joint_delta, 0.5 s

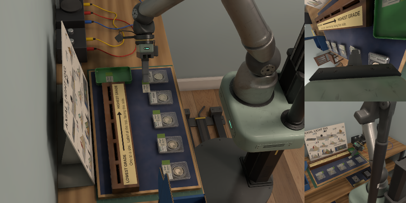R joints 0 26 -29 120 52 72 -61, 433 -30 898, 1 67 -74, -1 -74 -67, 0. Torso joints 447. Camera 642 1015 2043, -15 -63 -76, -99 14 7

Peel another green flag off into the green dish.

R519529502447497527508500
